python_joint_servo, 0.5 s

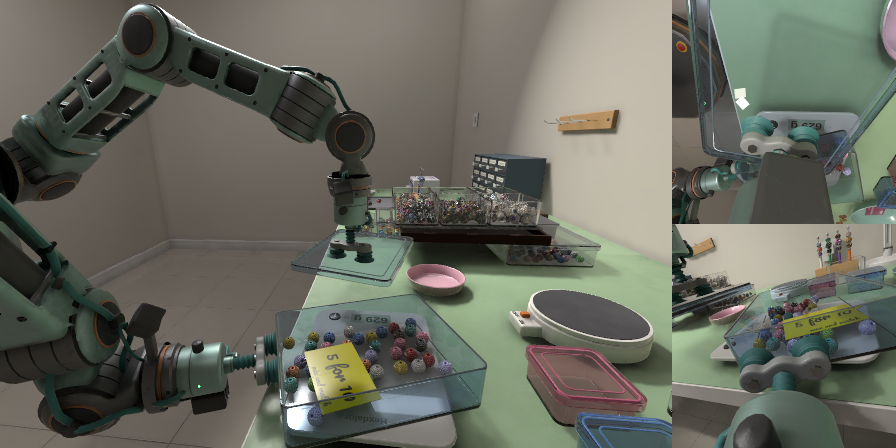R joints 112 -12 27 108 11 85 -10, 600 25 35, 94 35 0, 35 -94 -1, 0. L joints 126 -1 11 67 16 -59 68, 673 197 95, 0 0 -100, 96 -28 0, 0. Torso joints 504. Camera 712 -272 281, -13 96 -26, 99 12 -2
right.servo_j([1.955, -0.205, 0.477, 1.881, 0.191, 1.478, -0.170])
right.gripper.move(0.000)
left.servo_j([2.201, -0.021, 0.187, 1.172, 0.274, -1.024, 1.185])
left.gripper.move(0.000)
torso.move(0.504)

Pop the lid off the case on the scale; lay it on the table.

right.servo_j([1.953, -0.209, 0.473, 1.878, 0.189, 1.481, -0.167])
left.servo_j([2.132, 0.068, 0.194, 1.176, 0.346, -0.934, 1.317])
